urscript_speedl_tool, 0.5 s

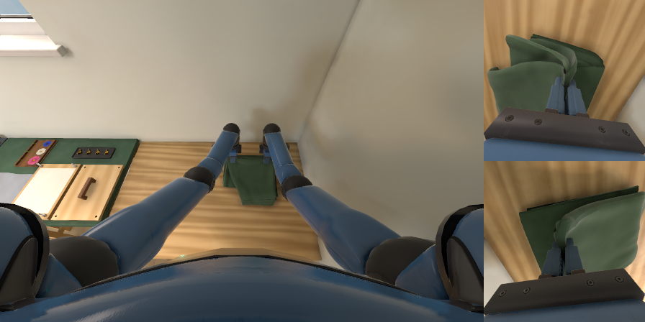R 136 803 520, 0 100 -5, -1 -5 -100, 11. L -48 803 523, -1 100 -5, 1 5 100, 9. Base. Head 0 57. Camera 1756, 0 84 54, 100 0 0

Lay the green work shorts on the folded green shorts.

speedl(in_tool([0.000, -0.012, 0.007, 0.01, 0.00, 0.00]), a=5) # right
rq_move(237) # right
speedl(in_tool([0.000, 0.013, 0.008, -0.02, 0.00, 0.00]), a=5) # left
rq_move(239) # left
set_base([0.000, 0.000, 0.000])
set_head([0.00, 0.00])
